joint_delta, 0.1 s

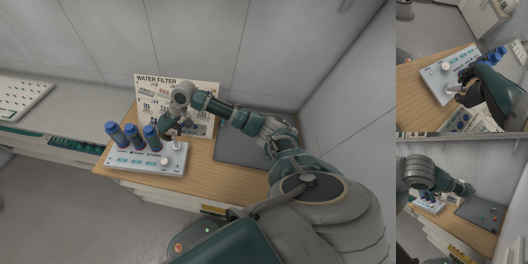R joints 39 39 -45 101 70 -81 -37, 488 -107 171, -3 -19 -98, 18 97 -19, 27, tips 15 26 124, 23 68 125, 6 68 125, -10 40 65, -22 40 58. Torso joints 828. Base. Head -27 56. Camera 117 -37 737, 50 -25 -83, -45 -89 0

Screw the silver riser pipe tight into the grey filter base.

R558471458423599415213499t500500500i500499500m500501500r500500501l500500500 B500500500 E500500
